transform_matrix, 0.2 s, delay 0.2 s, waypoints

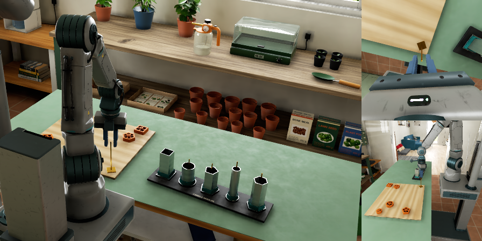R 359 78 135, 0 0 -100, 39 -92 0, 22. Base. Camera -868 -679 1047, 81 32 -49, 40 -91 6
matrix: 0.921 0.389 -0.003 0.359 0.389 -0.921 0.004 0.078 -0.002 -0.005 -1.000 0.135; gripper: 0.022
base: 0.000 0.000 0.000

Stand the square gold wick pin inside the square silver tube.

matrix: 0.921 0.389 0.003 0.359 0.389 -0.921 -0.002 0.078 0.002 0.003 -1.000 0.129; gripper: 0.000
